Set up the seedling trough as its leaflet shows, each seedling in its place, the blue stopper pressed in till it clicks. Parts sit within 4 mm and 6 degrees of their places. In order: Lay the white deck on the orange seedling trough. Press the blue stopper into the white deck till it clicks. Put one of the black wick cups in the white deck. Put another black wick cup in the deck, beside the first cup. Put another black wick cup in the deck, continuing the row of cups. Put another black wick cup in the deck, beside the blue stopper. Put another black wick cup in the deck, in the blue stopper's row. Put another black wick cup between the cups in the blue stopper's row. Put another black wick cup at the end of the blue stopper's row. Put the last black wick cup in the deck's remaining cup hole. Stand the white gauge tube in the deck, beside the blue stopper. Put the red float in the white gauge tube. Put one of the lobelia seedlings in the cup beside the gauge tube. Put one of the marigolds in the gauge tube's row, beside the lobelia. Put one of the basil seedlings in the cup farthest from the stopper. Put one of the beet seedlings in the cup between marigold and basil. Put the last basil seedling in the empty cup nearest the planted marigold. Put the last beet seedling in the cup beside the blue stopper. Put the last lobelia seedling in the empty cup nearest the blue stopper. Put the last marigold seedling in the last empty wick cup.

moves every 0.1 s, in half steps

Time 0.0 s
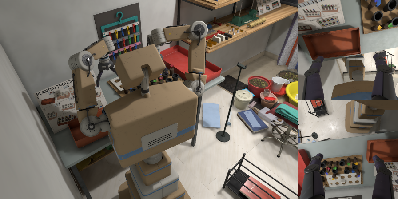C542 R499692528500600500410500457126t500426646i500574647e555620518 L426697523500600500590500543126t500575646i500426647e415627465

R500498496 L500498496
R500496496
R500490496e494504517 L500500496e496498504
R500482496e491502527 Le491492507
R500476498e489496527 Le485488510
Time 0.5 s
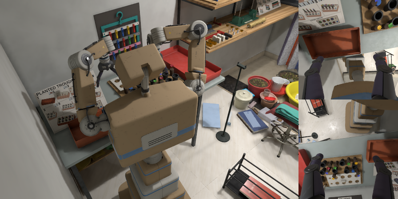C542 R500690527500600500410500457126t500426646i500574647e555621520 L426697523500600500590500543126t500575646i500426647e414626466

R500470498e490486519 Le483486512
R500464496e493474509 Le481482512
R500460496e494464503 Le481480512
R500458496e494460501 Le481478512
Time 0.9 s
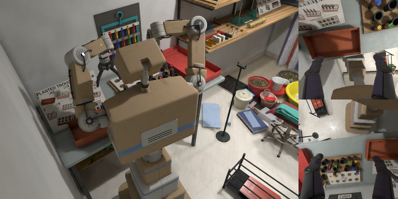C542 R500683527500600500410500457126t500426646i500574647e554615523 L426697523500600500590500543126t500575646i500426647e410622468

R500458496e496460500 Le483480514
R500458496e496460500 Le485480514
R500462498e496464500 Le487482512
R500464498e496466500 Le489484511
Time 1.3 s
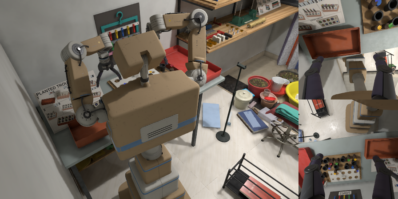C542 R500675528500600500410500457126t500426646i500574647e554607522 L426697523500600500590500543126t500575646i500426647e407617470

R500470496e496472500 L500496496e491486511
R500474496e496478500 Le495490509
R500482496e496486500
Re496492500
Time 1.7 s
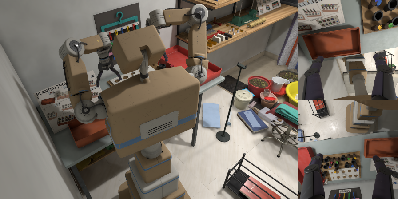C542 R499670528500600500410500457126t500426646i500574647e554602522 L426697523500600500590500543126t500575646i500426647e405614471

hold
hold
R500496496
B501499497
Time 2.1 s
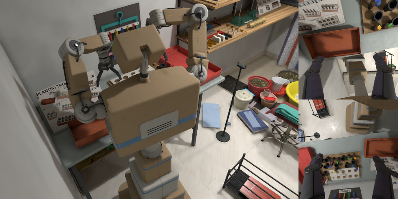C542 R499670528500600500410500457126t500426646i500574647e554602522 L426697523500600500590500543126t500575646i500426647e405614471

B503496489
B506491478
B509487468
B511483458
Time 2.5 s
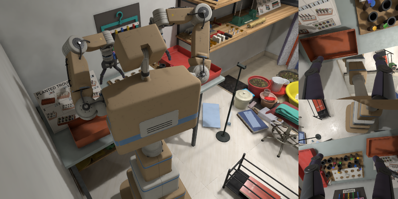C542 R506669530500600500407500462126t500426646i500574647e560602522 L433697529500600500593500538126t500575646i500426647e409614480

B513479449
B516475441
B518472434
B519470427
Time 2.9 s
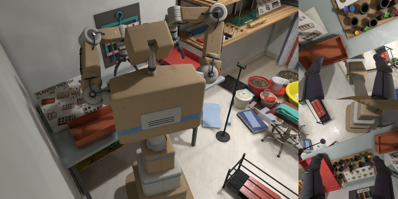C542 R527670536500600500402500478126t500426646i500574647e579602519 L455697547500600500598500522126t500575646i500426647e423614502

B519468422
B520467421
B521466420
B521465418
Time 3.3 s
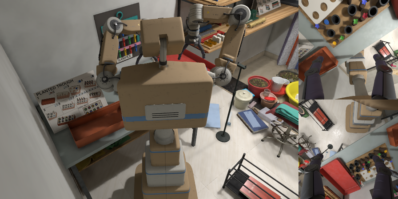C542 R558669537500600500400500502126t500426646i500574647e605601508 L490697566500600500600500498126t500575646i500426647e448614529

B520466419
B520468422
B519469426
B518471431
